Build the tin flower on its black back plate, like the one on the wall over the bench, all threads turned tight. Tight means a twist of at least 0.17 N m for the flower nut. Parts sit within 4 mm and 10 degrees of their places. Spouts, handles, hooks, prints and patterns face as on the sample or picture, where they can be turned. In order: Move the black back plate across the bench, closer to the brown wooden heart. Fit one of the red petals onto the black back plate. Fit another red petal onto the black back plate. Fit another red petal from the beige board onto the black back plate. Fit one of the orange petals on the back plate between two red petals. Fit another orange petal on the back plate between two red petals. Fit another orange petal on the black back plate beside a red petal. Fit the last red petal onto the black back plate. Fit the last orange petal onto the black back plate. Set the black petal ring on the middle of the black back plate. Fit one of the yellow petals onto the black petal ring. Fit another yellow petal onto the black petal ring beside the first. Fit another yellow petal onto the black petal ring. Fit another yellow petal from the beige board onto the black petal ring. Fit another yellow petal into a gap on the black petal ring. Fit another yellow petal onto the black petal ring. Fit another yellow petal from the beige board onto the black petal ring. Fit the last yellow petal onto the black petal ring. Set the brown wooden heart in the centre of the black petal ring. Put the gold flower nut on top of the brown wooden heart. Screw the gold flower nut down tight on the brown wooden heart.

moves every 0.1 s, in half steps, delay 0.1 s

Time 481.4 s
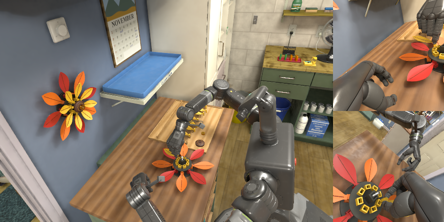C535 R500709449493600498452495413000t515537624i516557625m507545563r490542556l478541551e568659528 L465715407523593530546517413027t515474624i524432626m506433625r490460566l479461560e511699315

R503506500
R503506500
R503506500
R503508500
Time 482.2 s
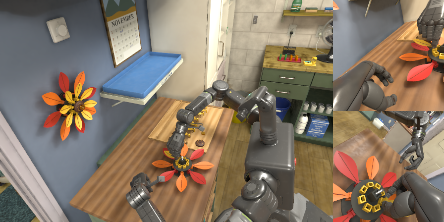C535 R500713449493600498452495413000t515537624i516557625m507545563r490542556l478541551e568661528 L465715407523593530546517413027t515474624i524432626m506433625r490460566l479461560e511699315

R503506500
hold
hold
hold
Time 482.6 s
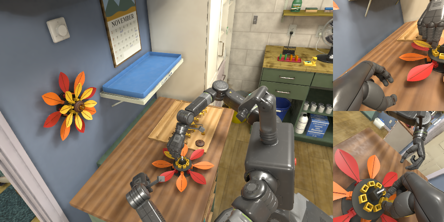C535 R500714449492600498452495412000t515537624i516557625m507545563r490542556l478541551e567661528 L465715407523593530546517413027t515474624i524432626m506433625r490460566l479461560e511699315

Rt501505498i501495498
Rt501500500i500499500
Rt500499500i500501500
Rt500499500i500502500
Rt500498500i500502500
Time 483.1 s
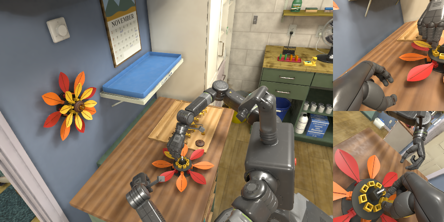C535 R500714449492600498452495412001t515536624i516558625m507545563r490542556l478541551e567661528 L465715407523593530546517413027t515474624i524432626m506433625r490460566l479461560e511699315

Ri500502500
Rt500497500m500500501r500500501l500500501
Ri499501500m500498504r500500503l500500503
Rm500497505r500499503l500499503
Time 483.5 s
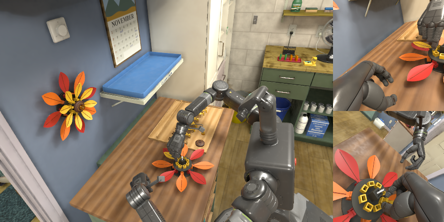C535 R500714449492600498452495412004t515534624i516561625m507545563r490542556l478542551e567661528 L465715407523593530546517413027t515474624i524432626m506433625r490460566l479461560e511699315

Rt500499500i499501500m500500505r500498507l501498505
R503488500m500500504r500499505l500499503
R503474500l500500503
R509464518t500499500i500501500m500500502r500500502l500500502
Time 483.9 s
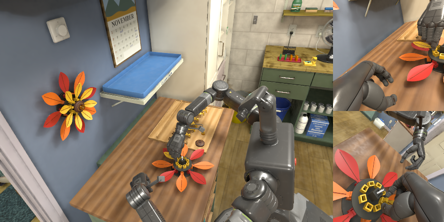C535 R500714449492600498452495412005t515532624i515562625m507543569r490540563l478540556e567660528 L465715407523593530546517413027t515474624i524432626m506433625r490460566l479461560e511699315

R519466548499498498500m500500502r500500502
R529478578500496497500m499500502e549510538
R539492601501496494500m499500502r500500501l501500501e565514546
R544500612502496493500m500500502e569520546
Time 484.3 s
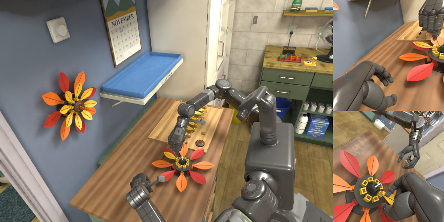C535 R503708458493600498453495412007t515531624i515563625m507543572r490541565l478540558e574660533 L465715407523593530546517413027t515474624i524432626m506433625r490460566l479461560e511699315

R546504618504494492500e572524543
R543510618504494492500l500499501e566524535
R543512618504494492500m500501501e564522529
R541514607504494495500e557520522
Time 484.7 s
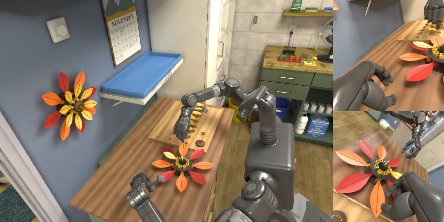C535 R512709482498600500456499410007t515531624i515563625m507543573r490540566l479539559e589665542 L465715407523593530546517413027t515474624i524432626m506433625r490460566l479461560e511699315

R535516594502496496500e548516517
R527522570502498496500
R518524544
R510518523
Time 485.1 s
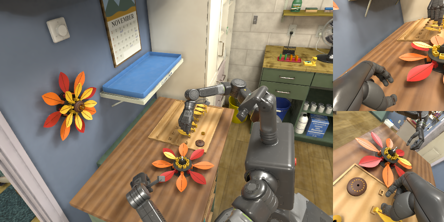C535 R520713501501600501459501409007t515531624i515563625m507544574r490540566l479539560e600669546 L465715407523593530546517413027t515474624i524432626m506433625r490460566l479461560e511699315

hold
hold
hold
hold
